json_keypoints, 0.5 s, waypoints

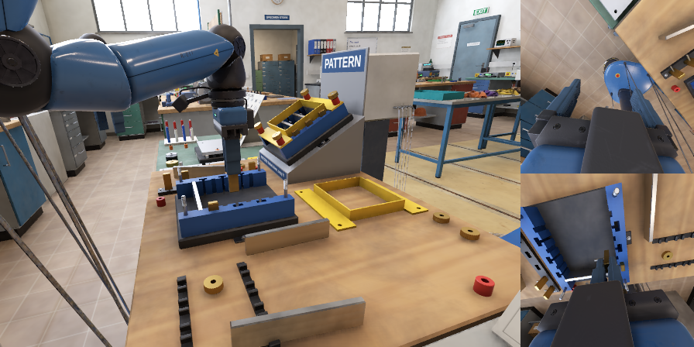R 330 -209 135, 0 1 -100, -58 -81 -1, 9. L 336 298 176, 0 0 -100, 0 -100 0, 94. Base. Camera -64 -588 313, 74 58 -34, 60 -80 -4
{"right": {"points": [329.7, -209.8, 254.6, 338.1, -197.0, 134.7, 321.2, -220.8, 134.5]}, "left": {"points": [336.1, 298.7, 295.5, 336.3, 241.5, 175.6, 336.4, 355.5, 175.4]}, "base": [0.0, 0.0, 0.000]}

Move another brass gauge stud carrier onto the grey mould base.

{"right": {"points": [311.8, -232.5, 242.6, 317.3, -224.3, 122.6, 305.6, -240.8, 122.6]}, "left": {"points": [336.4, 298.8, 295.3, 336.6, 241.7, 175.4, 336.6, 355.7, 175.3]}, "base": [0.1, -0.2, 0.000]}
